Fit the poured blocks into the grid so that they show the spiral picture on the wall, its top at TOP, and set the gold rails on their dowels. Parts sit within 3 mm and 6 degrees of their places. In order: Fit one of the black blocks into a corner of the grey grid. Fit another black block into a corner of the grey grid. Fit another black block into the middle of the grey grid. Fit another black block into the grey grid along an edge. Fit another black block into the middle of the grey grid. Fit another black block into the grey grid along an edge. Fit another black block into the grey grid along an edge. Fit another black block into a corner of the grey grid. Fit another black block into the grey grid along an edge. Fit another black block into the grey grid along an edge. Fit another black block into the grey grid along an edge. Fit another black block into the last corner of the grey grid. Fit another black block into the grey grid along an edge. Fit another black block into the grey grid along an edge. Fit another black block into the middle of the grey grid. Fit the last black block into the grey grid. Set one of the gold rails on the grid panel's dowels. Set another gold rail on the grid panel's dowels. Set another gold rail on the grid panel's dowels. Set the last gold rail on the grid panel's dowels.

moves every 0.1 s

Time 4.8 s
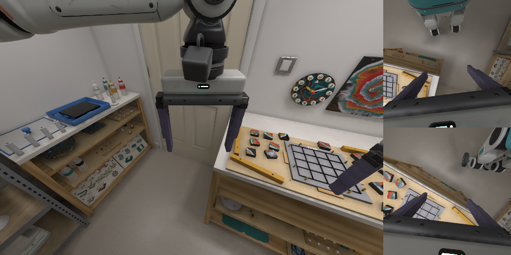C538 R607586292500600500400500499128e633524223 L501561305500600500400500500128e428500289 E500538

B500500481
B500500474
B500500468
R501500499 L501500500 B500500461
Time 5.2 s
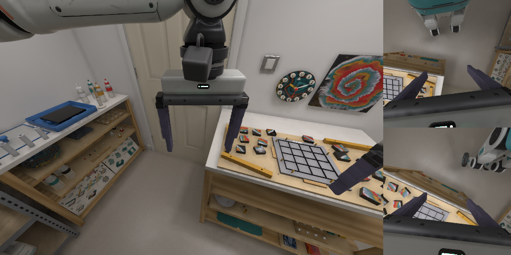C538 R607586292500600500400500499128e633524224 L501561305500600500400500500128e427500288 E500538

B500500454
B500500448
B500500443
B500500438
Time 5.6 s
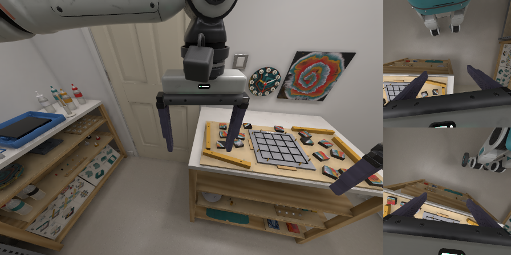C538 R607586292500600500400500499128e633524222 L502561305500600500400500500128e428500289 E500538

B500500433
B500500429
R501500499 B500500425
B500500422
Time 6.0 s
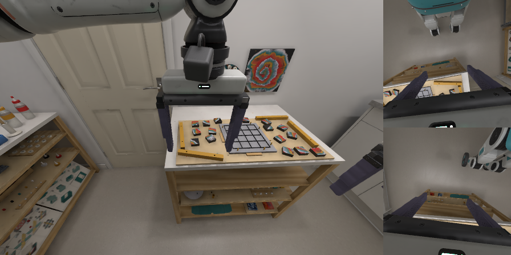C538 R607586292500600500400500499128e633523226 L502561305500600500400500500128e426500287 E500538

B500500420
B500500419
L501500500 B500500418
B500500417
